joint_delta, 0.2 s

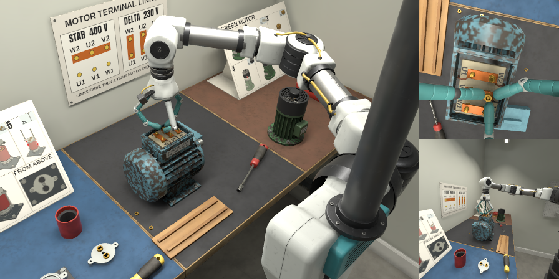R joints 98 32 -89 78 -87 95 -117, 602 -101 188, 0 0 -100, 96 -29 0, 14, tips 0 -13 168, 12 7 167, -11 6 167. Torso joints 332. Base. Camera -134 443 947, 54 -54 -65, -67 -74 5

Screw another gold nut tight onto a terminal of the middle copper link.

R496499505499497501142499t500502500i499500500m500500500
